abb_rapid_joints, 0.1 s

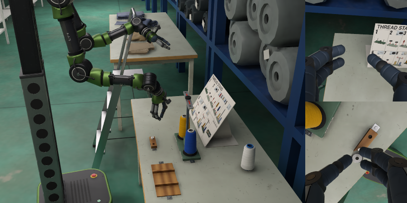R joints 19 2 84 33 -62 120, 512 -313 913, 1 -1 -100, -86 -51 0, 11, tips 0 -15 145, 12 13 147, -12 14 146. L joints 0 12 97 54 -73 57, 696 114 1164, 80 -18 -57, -22 -98 1, 36, tips 0 27 146, 12 -26 146, -12 -26 147. Torso joints 830. Base. Camera 44 -1885 1802, 24 87 -44, 96 -27 -2
T_ROB_R: MoveAbsJ [19.0,1.9,84.2,33.5,-61.5,120.4], vmax, fine, tool0;
T_ROB_R: g_MoveTo 11.2;
T_ROB_R: Set_thumb [0.0,-14.9,145.4];
T_ROB_R: Set_index [11.5,13.2,147.2];
T_ROB_R: Set_middle [-11.5,13.5,146.2];
T_ROB_L: MoveAbsJ [0.4,12.0,97.5,53.8,-72.7,56.6], vmax, fine, tool0;
T_ROB_L: g_MoveTo 35.5;
T_ROB_L: Set_thumb [0.0,26.9,145.5];
T_ROB_L: Set_index [11.5,-25.5,146.3];
T_ROB_L: Set_middle [-11.5,-26.0,146.7];
Set_torso [829.7];
Set_base [0.0,0.0,0.0];

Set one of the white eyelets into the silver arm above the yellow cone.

T_ROB_R: MoveAbsJ [16.4,5.6,89.7,30.2,-68.0,128.2], vmax, fine, tool0;
T_ROB_R: g_MoveTo 0.0;
T_ROB_R: Set_thumb [0.0,-10.9,144.4];
T_ROB_R: Set_index [11.5,8.3,145.2];
T_ROB_R: Set_middle [-11.5,12.7,146.1];
T_ROB_L: MoveAbsJ [0.4,12.0,97.5,53.8,-72.7,56.7], vmax, fine, tool0;
T_ROB_L: g_MoveTo 35.8;
T_ROB_L: Set_index [11.5,-25.7,146.3];
T_ROB_L: Set_middle [-11.5,-26.1,146.6];
Set_base [0.1,0.0,0.0];
